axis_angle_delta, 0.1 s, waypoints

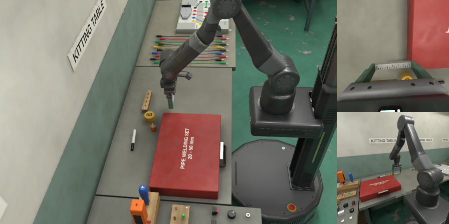R 536 2 98, 1 0 -100, -1 100 0, 99. Base. Camera 313 1118 1191, 15 -68 -72, -99 -12 -9

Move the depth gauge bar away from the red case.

position: -0.9 -3.0 -3.3; rotation: -0.10 0.10 0.99 3.9; gripper: 8.9
base: 0.1 -0.1 0.0
